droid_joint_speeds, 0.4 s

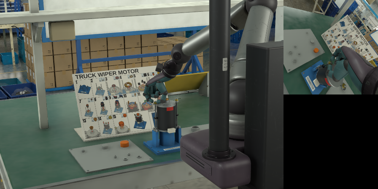R joints 47 42 62 107 -51 22 10, 562 63 178, 1 0 -100, 87 49 1, 6, tips 18 31 107, 18 62 108, 7 43 74, -10 40 66, -22 39 60. Torso joints 695. Base. Camera -1074 771 662, 90 -36 -24, -38 -93 -3

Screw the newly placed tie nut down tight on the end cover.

[0.14, 0.66, 0.49, -0.32, 0.14, 0.67, -1.22, 1.00, -0.003, 0.012, 0.000, 0.000, -0.011, -0.001, 0.000, 0.000, 0.000, 0.000, 0.000, 0.000, 0.000, 0.000, 0.000, 0.001, 0.000, 0.000, 0.000]
